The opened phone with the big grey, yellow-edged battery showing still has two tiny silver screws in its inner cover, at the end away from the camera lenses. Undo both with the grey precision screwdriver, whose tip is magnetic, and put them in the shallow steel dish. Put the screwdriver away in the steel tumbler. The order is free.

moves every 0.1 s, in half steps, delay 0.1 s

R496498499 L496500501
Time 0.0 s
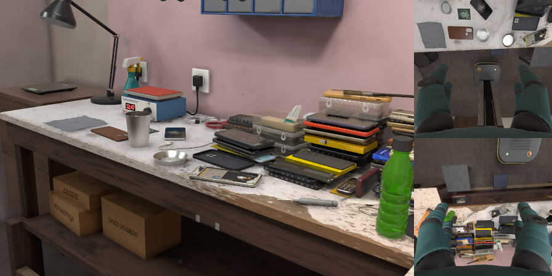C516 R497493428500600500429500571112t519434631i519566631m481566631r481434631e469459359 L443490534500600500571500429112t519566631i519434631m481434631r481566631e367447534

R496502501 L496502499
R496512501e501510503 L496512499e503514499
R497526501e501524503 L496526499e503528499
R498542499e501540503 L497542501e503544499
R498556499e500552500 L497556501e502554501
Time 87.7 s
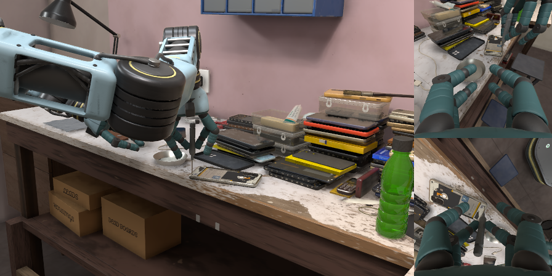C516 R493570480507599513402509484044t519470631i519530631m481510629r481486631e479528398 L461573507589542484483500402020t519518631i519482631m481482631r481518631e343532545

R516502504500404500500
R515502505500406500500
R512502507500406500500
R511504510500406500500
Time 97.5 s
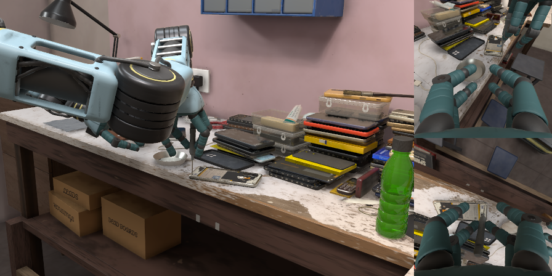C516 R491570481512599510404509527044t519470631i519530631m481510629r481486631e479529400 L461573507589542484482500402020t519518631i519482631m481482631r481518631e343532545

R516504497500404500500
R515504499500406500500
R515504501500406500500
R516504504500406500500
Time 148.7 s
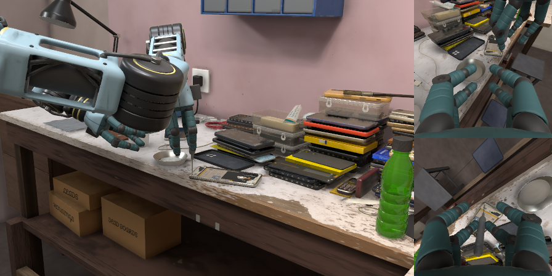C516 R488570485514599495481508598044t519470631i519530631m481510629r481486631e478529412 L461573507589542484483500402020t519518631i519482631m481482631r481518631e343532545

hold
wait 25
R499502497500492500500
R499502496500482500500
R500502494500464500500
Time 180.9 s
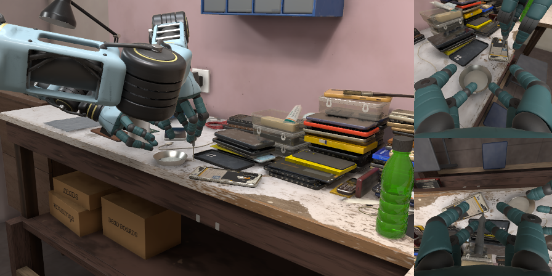C516 R490564489514599504425508566044t519470631i519530631m481510629r481486631e479525411 L470574510589543484482500402086t519551631i519449631m481482631r481518631e349534543

R511494527500384500500 L547516513
R513496530500384500500 L543524511
R513496534501384498500 L531526509
R512496538503384499500 L521524506
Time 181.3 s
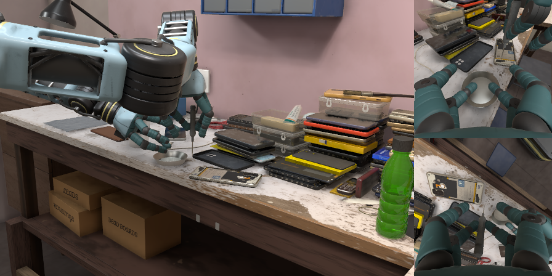C516 R492563493508599511401507509044t519470631i519530631m481510629r481486631e479523412 L477576512589543484482500402086t519551631i519449631m481482631r481518631e356534540

R510498542503384499500 L511516504
R508498543502384501500
R505498544501384498500
R503500546501388498500
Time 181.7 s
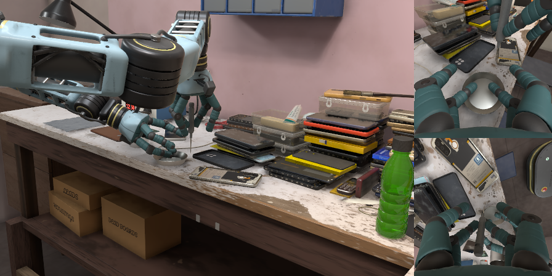C516 R493563500499599515414507449044t519470631i519530631m481510629r481486631e478521417 L480579513589542484482500402086t519551631i519449631m481482631r481518631e359535539

R494502545501404498500
R487504542501422498500
R473508533501450498500
R466512524
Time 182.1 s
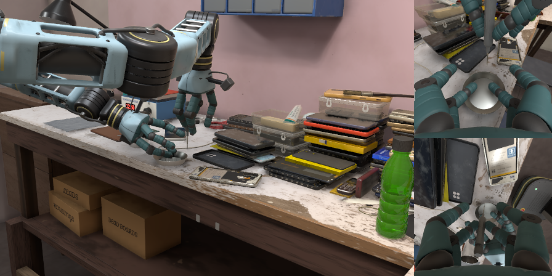C516 R493564507493599512450507414044t519470631i519530631m481510629r481486631e475519426 L480579513589542484483500402086t519551631i519449631m481482631r481518631e359535539

R459514515
R456516510
R459512507
R467508503502500501500
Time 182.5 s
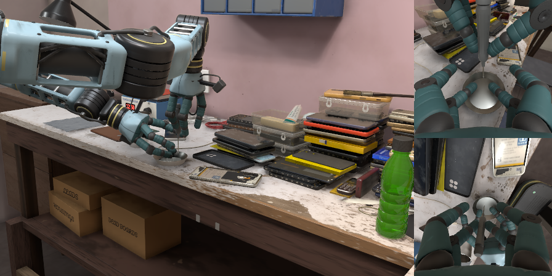C516 R487566510493599512456508410044t519470631i519530631m481510629r481486631e474520429 L480579513589542484483500402086t519551631i519449631m481482631r481518631e359535539

R478504501
hold
hold
hold
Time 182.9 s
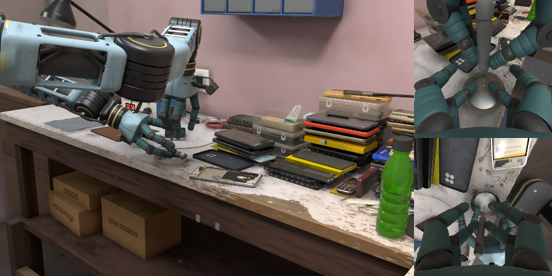C516 R484567510492599513457508410044t519470631i519530631m481510629r481486631e474521428 L480579513589542484483500402086t519551631i519449631m481482631r481518631e359535539

hold
R496500494
R495500490
R495500485
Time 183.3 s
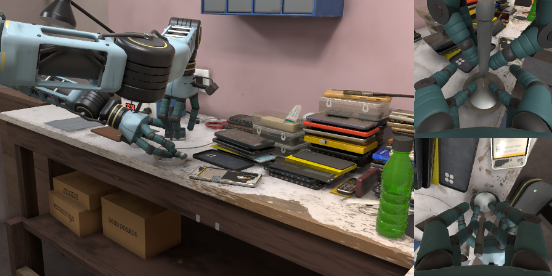C516 R483567510492599513456508410044t519470631i519530631m481510629r481486631e474521428 L480579513589542484483500402086t519551631i519449631m481482631r481518631e359535539

R495500483
R495500485
R496498488
R496496492
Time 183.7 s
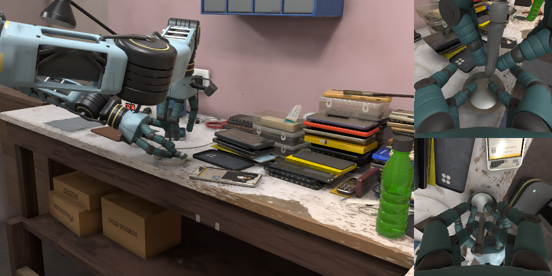C516 R483567508492599513456508410044t519470631i519530631m481510629r481486631e475522426 L480579513589542484482500402086t519551631i519449631m481482631r481518631e359535539

R498492495
R499490497
R498488499
R498488499
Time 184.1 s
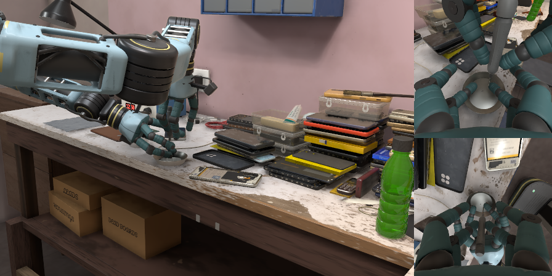C516 R483566507492599513456508410044t519470631i519530631m481510629r481486631e475522425 L480579513589542484482500402086t519551631i519449631m481482631r481518631e359535539

R499486502
R501484509
R501482515
R502484513
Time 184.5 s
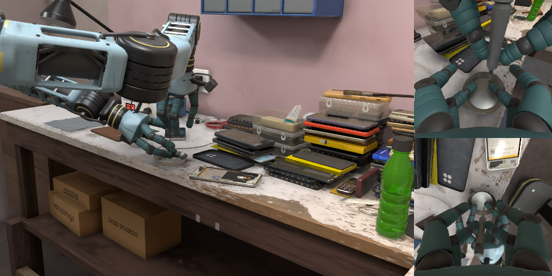C516 R483564508492599513456508410044t519470631i519530631m481510629r481486631e475521425 L480579513589542484483500402086t519551631i519449631m481482631r481518631e359535539

hold
hold
R498498499
hold
hold
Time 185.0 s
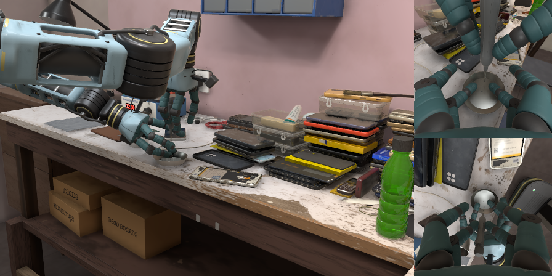C516 R483563509492599513456508410044t519470631i519530631m481510629r481486631e474520428 L480579513589542484483500402086t519551631i519449631m481482631r481518631e359535539

R510498495498510499500 L492490497
R524498492496522501500 L485480495
R540498476496540501500 L471470492
R548500462497556501500 L458466487
R551500446500566500500 L444472484
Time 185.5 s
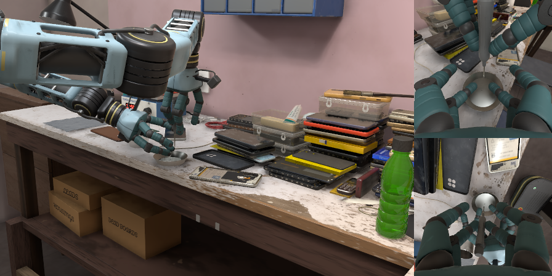C516 R486563508493599512449506414044t519470631i519530631m481510629r481486631e474519428 L478577512589542484483500402086t519551631i519449631m481482631r481518631e357535540

R548502437500570500500 L437480479
R546506432500572500500 L434488476
R541510434500570500500 L434494476
R529518449500562500500 L444496480
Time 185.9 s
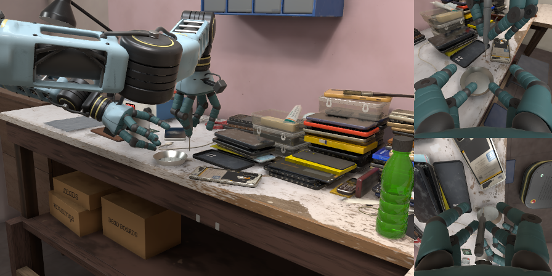C516 R494563500497599513421506438044t519470631i519530631m481510629r481486631e478520419 L469573510589543484483500402086t519552631i519449631m481482631r481518631e349536542

R516524467500548500500 L455496484
R506520483498530499500 L470498489
R501514492498516499500
hold
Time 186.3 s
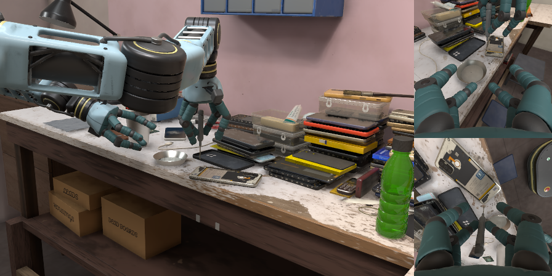C516 R498567493501599514407506464044t519470631i519530631m481510629r481486631e479522412 L462573507589542484483500402086t519552631i519449631m481482631r481518631e342538543

hold
hold
hold
R494498500498518499500
R489498500496542499500
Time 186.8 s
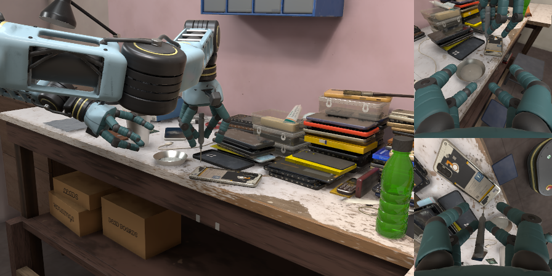C516 R499568493502599513406506467044t519470631i519530631m481510629r481486631e479523412 L461573507589542484483500402086t519552631i519449631m481482631r481518631e341539543

R484498503496574499500
R482500504498598499500
R479500505500614500500
R479500505500622500500
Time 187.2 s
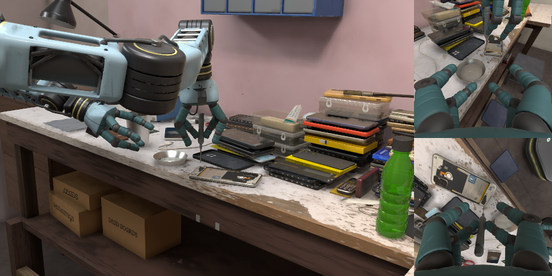C516 R497568493506599510400506497044t519470631i519530631m481510629r481486631e479523413 L461573507589542484483500402086t519552631i519449631m481482631r481518631e341539543

R480500508500626500500
R481500512500628500500
R484502515500628500500
R488502517500624500500
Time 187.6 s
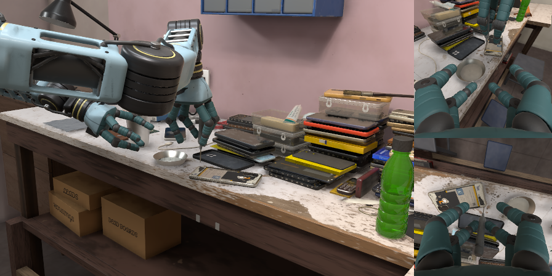C516 R494568494511599504419506559044t519470631i519530631m481510629r481486631e478524417 L461573507589542484483500402086t519552631i519449631m481482631r481518631e341539543

R490502516500608500500
R493500512501586498500
R495500507501554498500
R497498501501528498500
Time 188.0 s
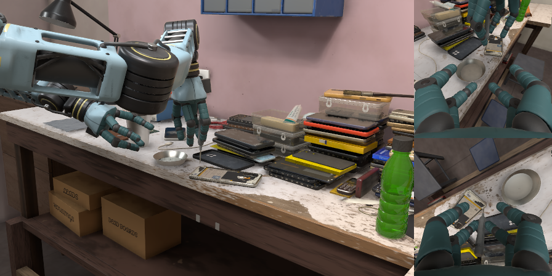C516 R493568497511599497467507594044t519470631i519530631m481510629r481486631e475525423 L461573507589542484483500402086t519552631i519449631m481482631r481518631e341539543

R498498499
hold
hold
hold
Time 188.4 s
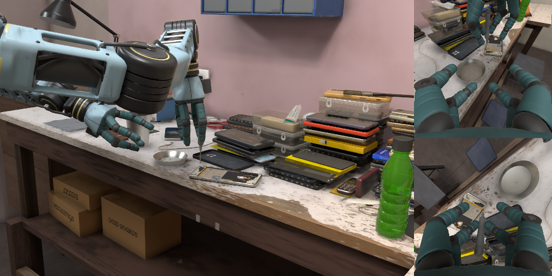C516 R493568497511599496479507598044t519470631i519530631m481510629r481486631e475525424 L461573507589542484483500402086t519552631i519449631m481482631r481518631e341539543

R498500499500502500500
R498502499
R498504499
R499506497
hold
R499502497
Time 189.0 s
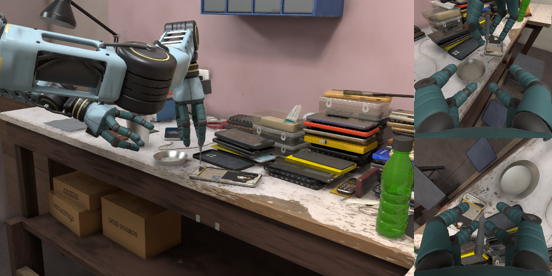C516 R493569497511599496480507598044t519470631i519530631m481510629r481486631e474525425 L461573507589542484483500402086t519552631i519449631m481482631r481518631e341539543

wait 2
R498500499
R498502499
R496506499501500498500
R496508499
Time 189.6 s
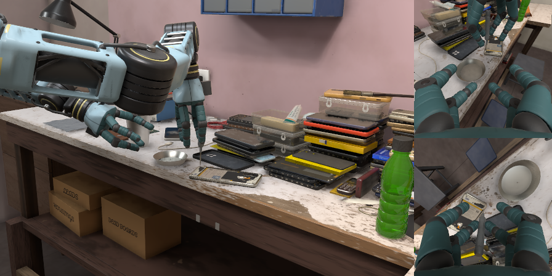C516 R493570497511599496480507598044t519470631i519530631m481510629r481486631e474525425 L461573507589542484483500402086t519552631i519449631m481482631r481518631e341539543

hold
hold
hold
R501498498
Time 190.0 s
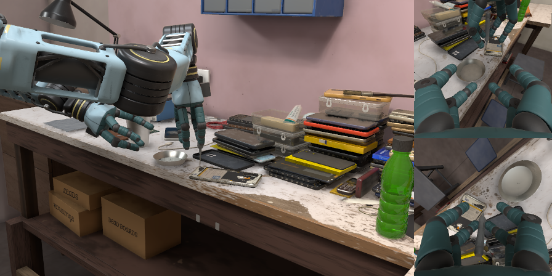C516 R492570497512599496480507598044t519470631i519530631m481510629r481486631e474526424 L461573507589542484483500402086t519552631i519449631m481482631r481518631e341539543

R501494498
hold
R501494498
L498498499
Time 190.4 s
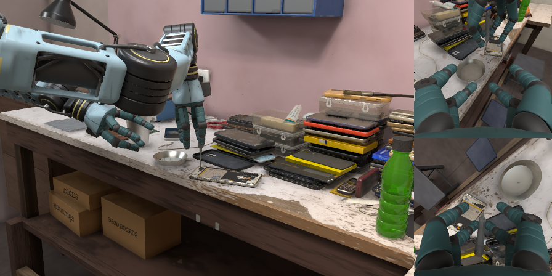C516 R493570497512599496480507598044t519470631i519530631m481510629r481486631e474526424 L461573507589542484483500402086t519552631i519449631m481482631r481518631e341539543

R498498499
R498502499
R498506499
hold
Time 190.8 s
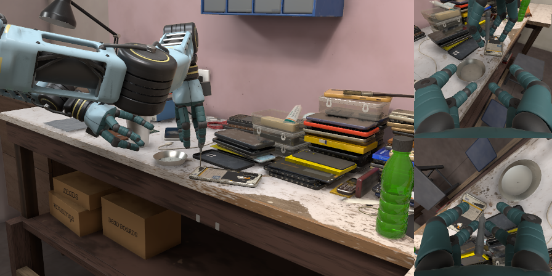C516 R493570497512599496480506598044t519470631i519530631m481510629r481486631e474526424 L461573507589542484483500402086t519552631i519449631m481482631r481518631e341539543

hold
hold
R499504497500492500500
R499504496500482500500
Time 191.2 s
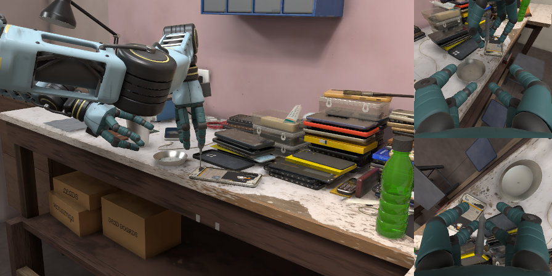C516 R493570497512599496480507598044t519470631i519530631m481510629r481486631e474526424 L461573507589542484483500402086t519552631i519449631m481482631r481518631e341539543

R501504492500464500500
R502504490500446500500
R503504486500430500500
R503502486499422502500
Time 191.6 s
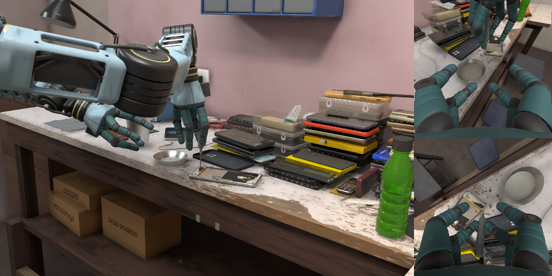C516 R493571497513599498466507594044t519470631i519530631m481510629r481486631e475526422 L461573507589542484483500402086t519552631i519449631m481482631r481518631e341539543

R502502488499436502500
hold
hold
hold
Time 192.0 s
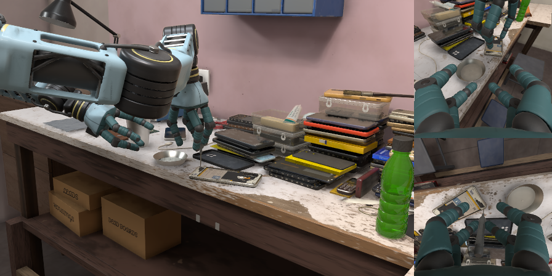C516 R493570495513599502435506576044t519470631i519530631m481510629r481486631e477526418 L461573507589542484483500402086t519552631i519449631m481482631r481518631e341539543

hold
R498504499500498500500
hold
hold
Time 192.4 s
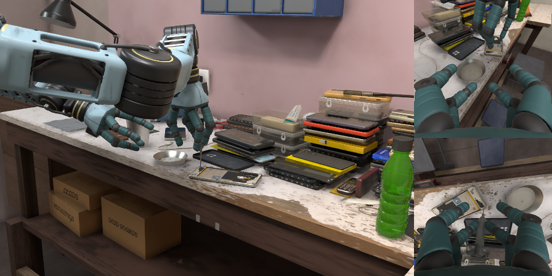C516 R493570495513599503434506575044t519470631i519530631m481510629r481486631e477526418 L461573507589542484483500402086t519552631i519449631m481482631r481518631e341539543

R499502497499492502500
R499502496499482502500
R503502492499464502500
R505502491500446500500
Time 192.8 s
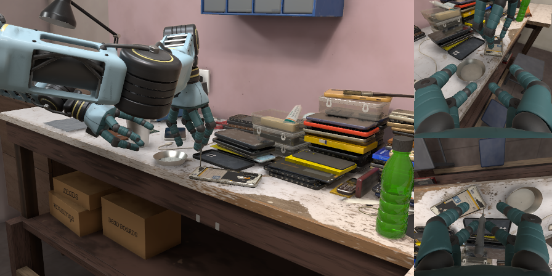C516 R494570495512599503430506572044t519470631i519530631m481510629r481486631e477526418 L461573507589542484483500402086t519552631i519449631m481482631r481518631e341539543

R508502490500430500500
R510502489500418500500
R512502491500410500500
R513502492500406500500
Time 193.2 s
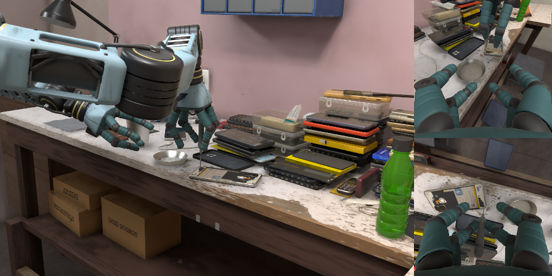C516 R495570494510599508410506542044t519470631i519530631m481510629r481486631e478525415 L461573507589542484483500402086t519552631i519449631m481482631r481518631e341539543

R513502494500406500500
R515502495500406500500
R514502497501406498500
R515502499501404498500
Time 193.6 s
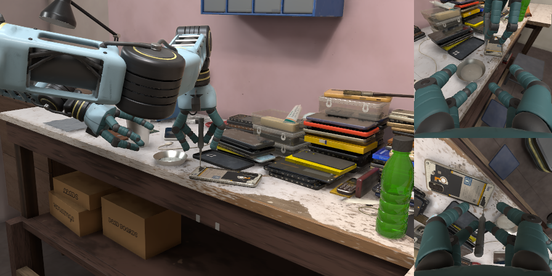C516 R497570493505599512400506494044t519470631i519530631m481510629r481486631e479524412 L461573507589542484483500402086t519552631i519449631m481482631r481518631e341539543

R515502501501404498500
R514502503498406499500
R511502506498406499500
R512502509498406499500
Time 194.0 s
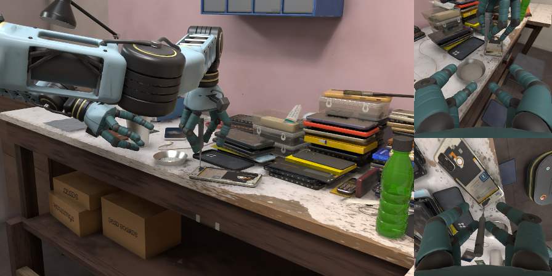C516 R499570493499599513416507446044t519470631i519530631m481510629r481486631e479523412 L461573507589542484483500402086t519552631i519449631m481482631r481518631e341539543

R510502508501406498500
R509502510501408498500
R507502509501412498500
R507502511501414498500
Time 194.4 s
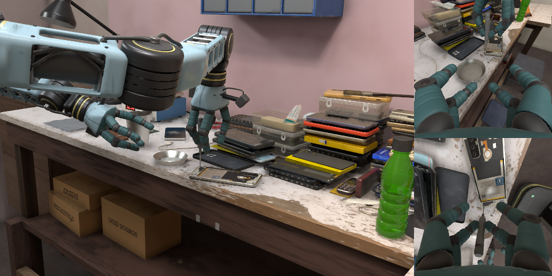C516 R501570495494599512447507416044t519470631i519530631m481510629r481486631e478522416 L461573507589542484483500402086t519552631i519449631m481482631r481518631e341539543

R504502512501418498500
R502502511500420500500
R500502511501422498500
R498502512501424498500
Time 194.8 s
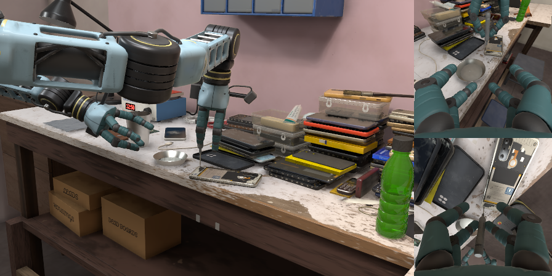C516 R502570497489599508494507400044t519470631i519530631m481510629r481486631e476521422 L461573507589542484483500402086t519552631i519449631m481482631r481518631e341539543

R498502512501426498500
R497502509499428497500
R497502509501430498500
R494502511501432498500
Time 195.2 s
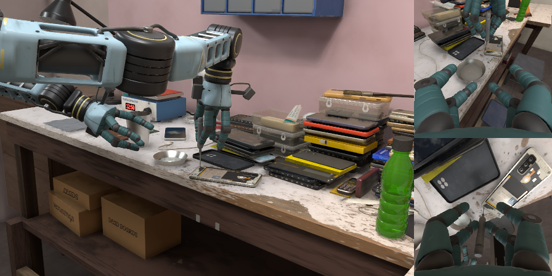C516 R502570498487599503532507406044t519470631i519530631m481510629r481486631e474519427 L461573507589542484483500402086t519552631i519449631m481482631r481518631e341539543

R495502509500434500500
R493502508500434500500
R493502508501436498500
R491500507501436498500
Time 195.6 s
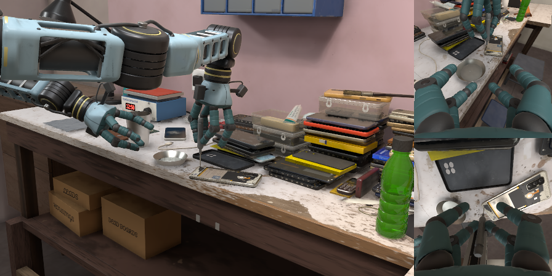C516 R501571500487599499560507420044t519470631i519530631m481510629r481486631e472518433 L461573507589542484483500402086t519552631i519449631m481482631r481518631e341539543

R492500505501438498500
R490502505500438500500
R490502505500438500500
R490502505500440500500
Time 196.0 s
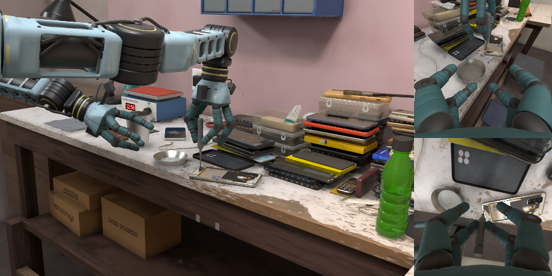C516 R500571501488599495585507448044t519470631i519530631m481510629r481486631e469517436 L461573507589542484483500402086t519552631i519449631m481482631r481518631e341539543

R490500505501440498500
R489500502501440498500
R489500502501438498500
R487502500500438500500
